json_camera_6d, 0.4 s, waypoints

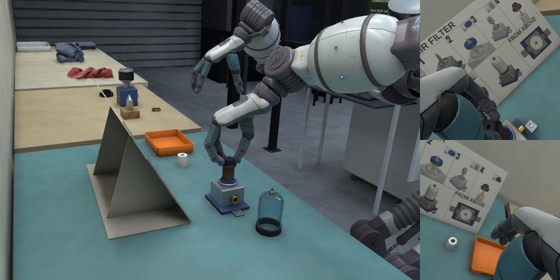R 28 -166 1227, -4 94 34, -99 2 -15, 119, tips 21 -14 152, 30 130 154, 6 130 155. L 49 40 952, -5 94 35, 99 0 14, 18, tips 22 -39 153, 35 -73 155, 8 -82 155. Camera 1293, 4 -94 -34
{"right": {"position": [0.028, -0.166, 1.227], "rotation": [0.149, 0.343, -0.928, -0.988, 0.017, -0.153], "gripper": 0.119, "thumb": [0.021, -0.014, 0.152], "index": [0.030, 0.130, 0.154], "middle": [0.006, 0.130, 0.155]}, "left": {"position": [0.049, 0.040, 0.952], "rotation": [-0.130, -0.352, 0.927, 0.990, 0.003, 0.140], "gripper": 0.018, "thumb": [0.022, -0.039, 0.153], "index": [0.035, -0.073, 0.155], "middle": [0.008, -0.082, 0.155]}}

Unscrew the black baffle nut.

{"right": {"position": [0.028, -0.166, 1.227], "rotation": [0.149, 0.342, -0.928, -0.988, 0.018, -0.153], "gripper": 0.119, "thumb": [0.021, -0.014, 0.152], "index": [0.030, 0.130, 0.154], "middle": [0.006, 0.130, 0.155]}, "left": {"position": [0.047, 0.041, 0.950], "rotation": [-0.839, -0.219, 0.499, 0.543, -0.265, 0.797], "gripper": 0.001, "thumb": [0.023, -0.055, 0.148], "index": [0.032, -0.063, 0.151], "middle": [0.008, -0.073, 0.151]}}
